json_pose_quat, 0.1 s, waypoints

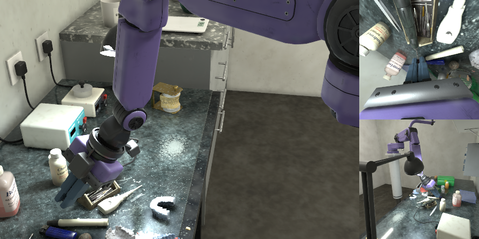R 584 138 46, 34 50 -79, -89 -8 -44, 6. Camera 7 426 583, 59 -62 -51, -72 -69 0
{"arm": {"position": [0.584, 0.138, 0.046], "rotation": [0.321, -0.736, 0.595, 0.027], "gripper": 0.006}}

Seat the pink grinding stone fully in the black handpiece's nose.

{"arm": {"position": [0.586, 0.139, 0.044], "rotation": [0.272, -0.736, 0.619, -0.034], "gripper": 0.000}}
